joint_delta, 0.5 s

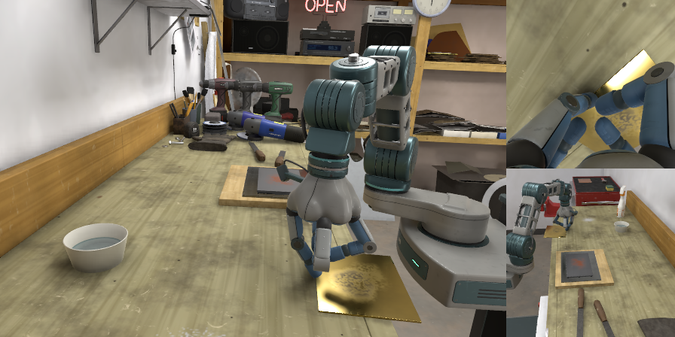R joints 28 -88 30 77 1 73 -115, 434 310 20, 1 1 -100, -99 10 -1, 1, tips 0 0 158, 21 0 124, 0 21 125, -21 0 124. Torso joints 520. Camera 528 844 337, 3 -96 -28, -100 -4 4

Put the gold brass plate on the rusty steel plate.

R498404427562651478597499t500500500i500500500m500500500r499500500
